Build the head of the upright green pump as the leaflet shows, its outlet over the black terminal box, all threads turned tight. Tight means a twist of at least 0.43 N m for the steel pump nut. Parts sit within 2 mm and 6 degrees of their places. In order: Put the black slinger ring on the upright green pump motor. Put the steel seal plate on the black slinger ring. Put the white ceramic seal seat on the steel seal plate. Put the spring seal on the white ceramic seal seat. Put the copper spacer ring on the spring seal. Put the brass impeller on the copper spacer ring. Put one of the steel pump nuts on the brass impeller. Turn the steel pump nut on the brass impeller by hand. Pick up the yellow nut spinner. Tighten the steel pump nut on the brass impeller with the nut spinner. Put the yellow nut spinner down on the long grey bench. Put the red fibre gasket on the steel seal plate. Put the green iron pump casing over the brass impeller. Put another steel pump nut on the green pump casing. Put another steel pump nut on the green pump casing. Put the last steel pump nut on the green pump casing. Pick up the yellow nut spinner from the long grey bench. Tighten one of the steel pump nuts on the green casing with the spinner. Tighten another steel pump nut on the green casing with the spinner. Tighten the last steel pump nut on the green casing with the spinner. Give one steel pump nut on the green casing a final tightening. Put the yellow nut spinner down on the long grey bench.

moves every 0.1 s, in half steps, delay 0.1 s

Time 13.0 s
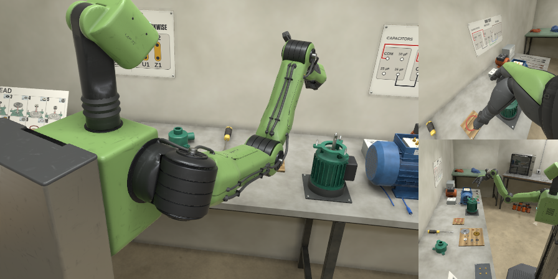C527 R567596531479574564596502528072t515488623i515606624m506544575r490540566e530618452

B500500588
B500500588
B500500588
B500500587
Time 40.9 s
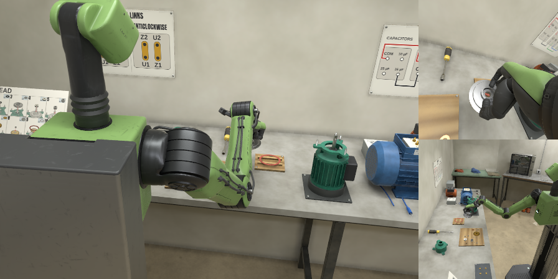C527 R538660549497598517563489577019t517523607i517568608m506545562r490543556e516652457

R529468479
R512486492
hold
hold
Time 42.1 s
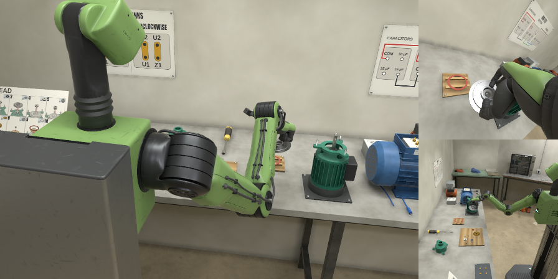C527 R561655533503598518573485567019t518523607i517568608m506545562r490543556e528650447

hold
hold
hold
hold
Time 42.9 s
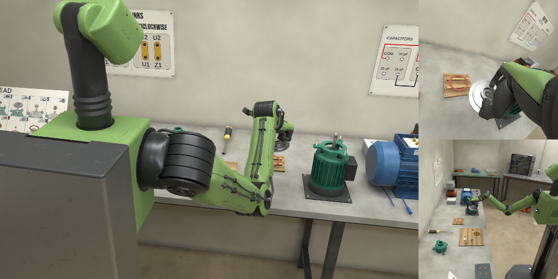C527 R560655534503598518572485568019t518523607i517569608m506545562r490543556e527650447

R552468494499516502500
R575452490500524504500
R586444483502530507500
R592438477502532507500
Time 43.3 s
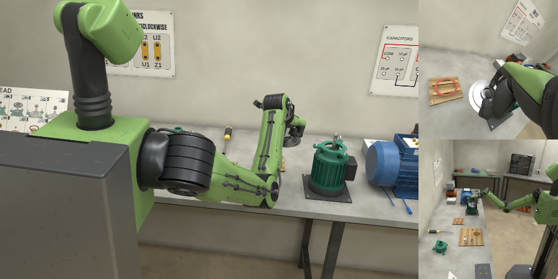C527 R571649533503598517581488558019t518523607i517569608m506545562r490543556e532645449

R594436472503532508500
R591436464503532508500
R589436457505534508500
R587438452505534510500
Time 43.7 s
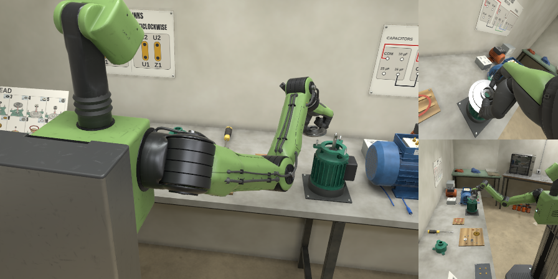C527 R590636527501598519593492537019t518523607i517569608m506545562r490543556e541632451

R582444448506534511500
R569464449507534509500
R553492456505530508500
R528524472502522505500
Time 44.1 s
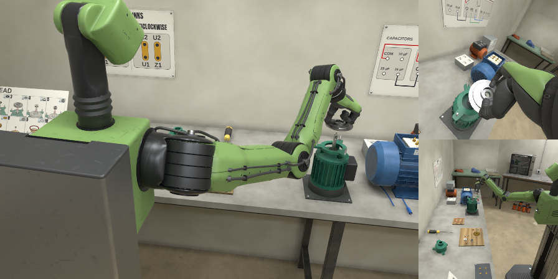C527 R606627518498597523599499513019t518523607i517569608m506545562r490543556e549621450

R507542488502512501500
R497536497
R496512499
R496498499500500500500
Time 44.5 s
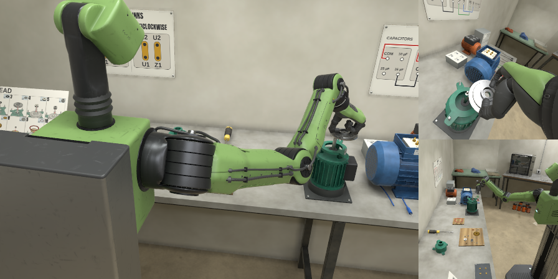C527 R609634515499597524600500505019t518523607i517569608m506545562r490543556e550623447

hold
R499496502500498500500
R497498518500490500500
R495498536497484501500
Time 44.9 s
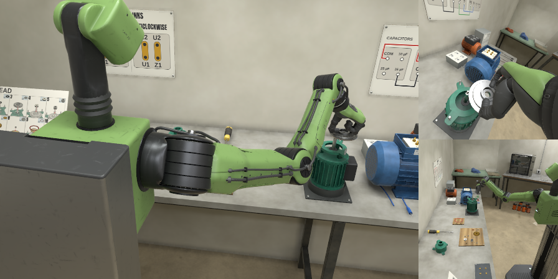C527 R609634516499597524600500506019t518523607i517569608m506545562r490543556e550624447

R494500545497480501500
R494498543498480499500t500515493
R494504532498484499500
R496506522500490500500
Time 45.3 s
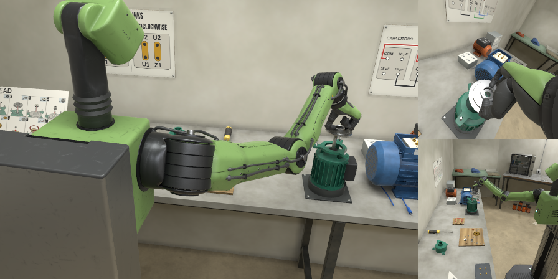C527 R608635525495597522598501520019t518523607i517569608m506545562r490543556e548619452

R497512514
R499510508
R499506502
R499500497
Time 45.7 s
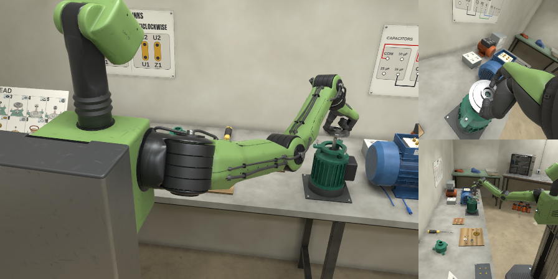C527 R607637527494597522597501523018t518523607i517569608m506545562r490543556e547618454

hold
hold
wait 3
R498494499
hold
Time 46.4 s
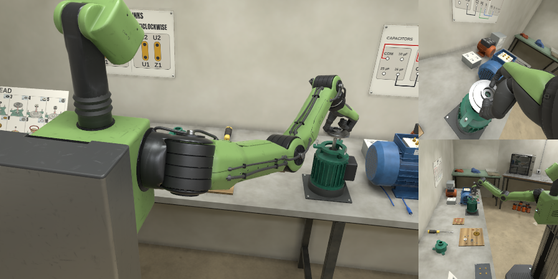C527 R607638527494597522597501522018t518523607i517569608m506545562r490543556e547618454

hold
hold
R498500499
R498504499
R498508499
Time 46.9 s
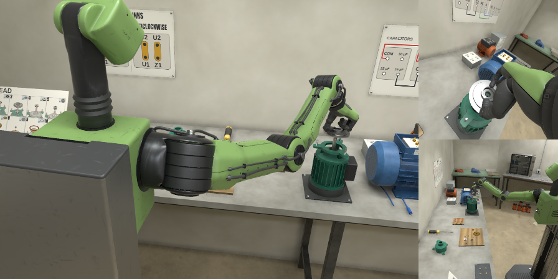C527 R607638527494597522597501522018t518523607i517569608m506545562r490543556e547618454

R498508499
R498508499500502500500
R499508497
R499508497
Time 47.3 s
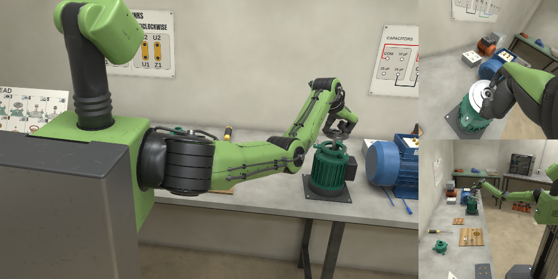C527 R607640527494597522598501522018t518523607i517569608m506545562r490543556e546619454

R498508499
R498506499
R498508499
R500508500
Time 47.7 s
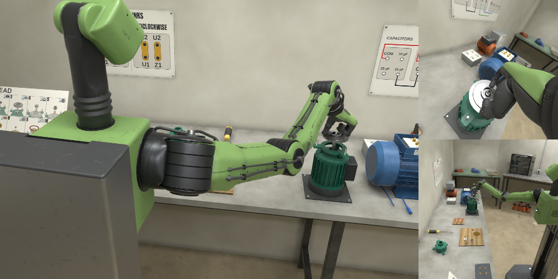C527 R607642527494597522598501521018t518523607i517569608m506545562r490543556e546621453

R498508499500502500500
R499506497
R499508497
R500508500
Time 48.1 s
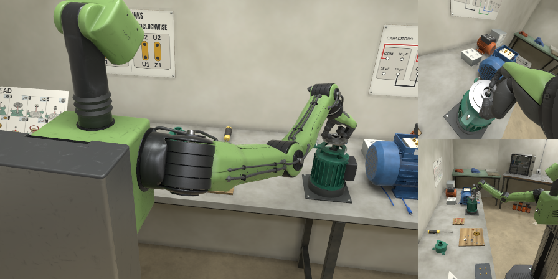C527 R607645527494597522598501521018t518523607i517569608m506545562r490543556e546622453

R498508499
R498506499
R498506499
R498508499
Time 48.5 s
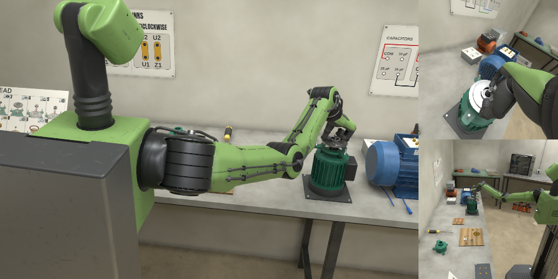C527 R607647527495597522598501520018t518523607i517569608m506545562r490543556e546623452

R498508499
R498508499
R500508500500502500500
R498508499
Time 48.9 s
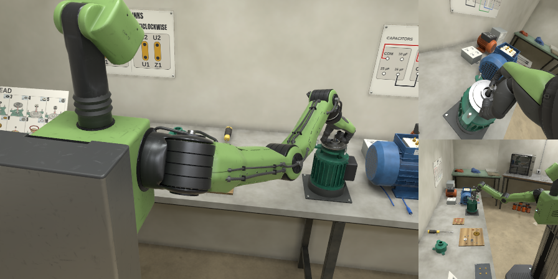C527 R607649527495598521598501520018t518523607i517569608m506545562r490543556e546624452

R498506499
R498504499
hold
hold
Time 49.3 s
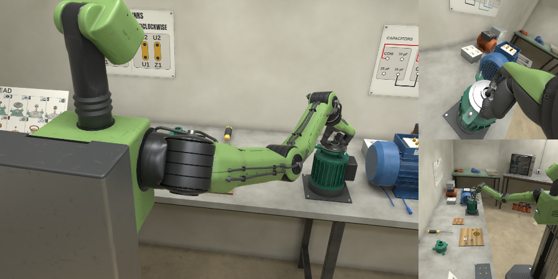C527 R607651527495597522598501520018t518524607i517569608m506545562r490543556e545624452

hold
hold
R498498499t500508497i502491497
Rt500500499i500499500
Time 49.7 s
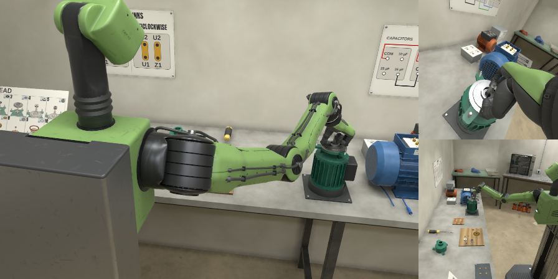C527 R607651527495597522598501520018t518524607i517569608m506545562r490543556e545625452

Rt500498500i500501500
Rt500497500i500503500
Rt499496500i499503499
Rt499496500i499506499m500499503r500499502
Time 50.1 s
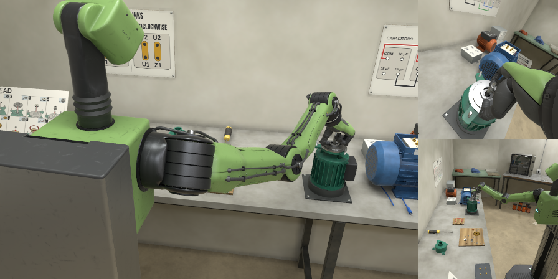C527 R607651527495597522598501520022t518521607i517572609m506545562r490543556e545624452

Ri499504499m500499507r500498506
Rm500499508r500497507
Rm500500506r500498506
Ri500499500m500500505r500499504
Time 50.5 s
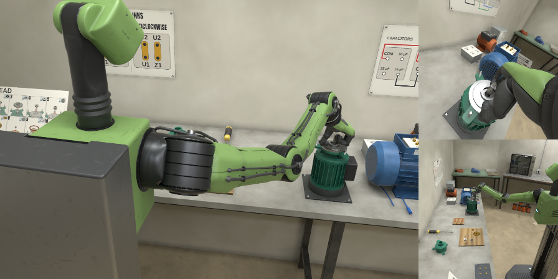C527 R607651527495597522598501520027t517518607i516576608m506543570r490540562e545625452

hold
Rr500500502
Rm500500501
hold
hold
R500500500
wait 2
R500474500500498500500t499502500i500498500
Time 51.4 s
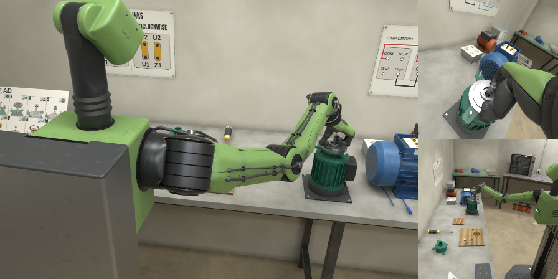C527 R607651527495597522598501520026t517518607i516575608m506543574r490540566e545625452

R499446502501496498500t500505499i501495499m500500498r500500498
R494424504504494495500t499502500i500498500m500501500r500500499
R486426510508492490500t501505499i501495499m500500498r500501498
R470446516513490483500t500499500i500502500m500500501r500500501
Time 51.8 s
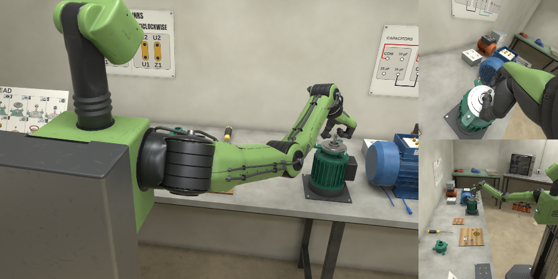C527 R607642527496597522598499522022t516521606i517572607m506544573r490540565e546621453

R454476519517488477500
R437492519522486476500
R426494514524484477500
R414492508525482480500
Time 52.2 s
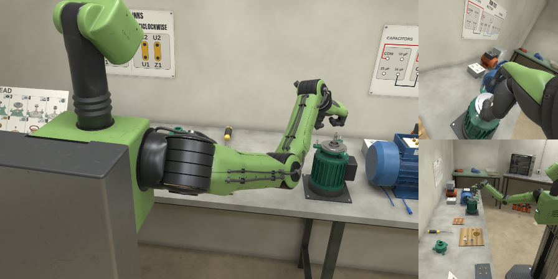C527 R599634531508594534594482529023t516521606i517573607m506544574r490540566e544631449

R406492500526482482500
R398490493525480486500
R394490485524478488500
R391490477525478490500
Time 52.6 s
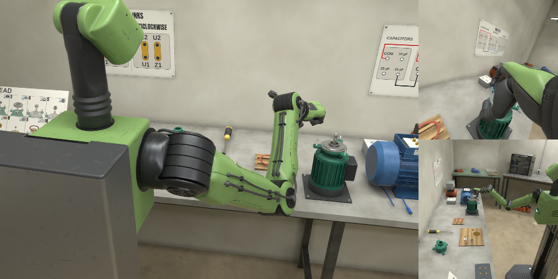C527 R577632531514583554585462536023t516520606i517574607m506544574r490540566e540649436

R395490473524478494500
R404490470519480495500
R420492474516484498500
R450496485509490499500
